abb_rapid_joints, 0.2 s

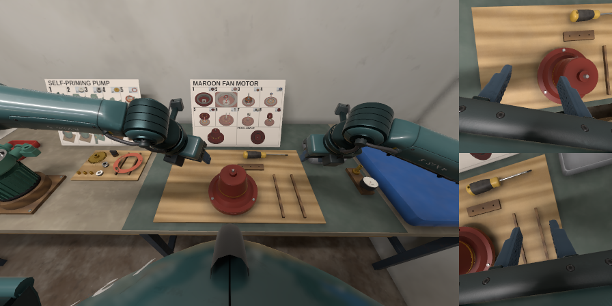R joints 64 63 -62 129 -122 89 63, 446 -248 986, 46 -3 -89, -4 -100 1, 42. L joints 107 42 -107 128 -112 67 74, 432 100 1004, 47 -16 -87, -31 -95 1, 70. Torso joints 406. Base. Head 0 45. Camera 111 0 1337, 71 0 -70, 0 -100 0
T_ROB_R: MoveAbsJ [63.5,62.5,-62.2,128.7,-121.9,88.6,62.8], vmax, fine, tool0;
T_ROB_R: g_MoveTo 42.3;
T_ROB_L: MoveAbsJ [107.1,42.3,-107.3,128.5,-112.4,66.8,74.5], vmax, fine, tool0;
T_ROB_L: g_MoveTo 69.8;
Set_torso [405.8];
Set_base [0.0,0.0,0.0];
Set_head [0.1,44.6];

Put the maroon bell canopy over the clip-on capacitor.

T_ROB_R: MoveAbsJ [63.6,62.5,-62.1,128.7,-121.9,88.7,62.9], vmax, fine, tool0;
T_ROB_L: MoveAbsJ [107.4,50.3,-108.4,129.3,-112.0,68.9,73.8], vmax, fine, tool0;
Set_base [-0.1,0.0,0.0];
